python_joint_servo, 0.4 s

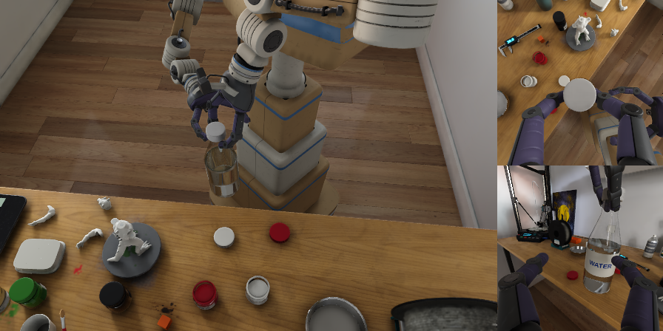R joints 17 13 -49 89 -30 10 109, 338 107 221, 21 98 0, 98 -21 0, 97, tips 0 -57 146, 0 56 147. L joints 116 28 -108 126 -71 -10 -93, 410 177 306, 43 -8 -90, -18 -98 0, 26, tips 0 22 145, 0 -21 146. Torso joints 640. Camera 682 577 882, -38 -43 -82, -74 67 0
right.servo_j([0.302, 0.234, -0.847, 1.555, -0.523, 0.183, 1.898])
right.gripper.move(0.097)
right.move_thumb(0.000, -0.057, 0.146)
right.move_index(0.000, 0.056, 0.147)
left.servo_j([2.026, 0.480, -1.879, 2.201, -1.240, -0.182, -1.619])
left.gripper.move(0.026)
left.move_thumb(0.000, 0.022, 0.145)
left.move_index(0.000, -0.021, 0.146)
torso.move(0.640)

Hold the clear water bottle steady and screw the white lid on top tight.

right.servo_j([0.304, 0.233, -0.847, 1.551, -0.523, 0.184, 1.898])
right.move_index(0.000, 0.057, 0.147)
left.servo_j([2.192, 0.319, -1.894, 2.424, -1.215, -0.106, -1.205])
left.gripper.move(0.011)
left.move_thumb(0.000, -0.003, 0.134)
left.move_index(0.000, 0.014, 0.128)
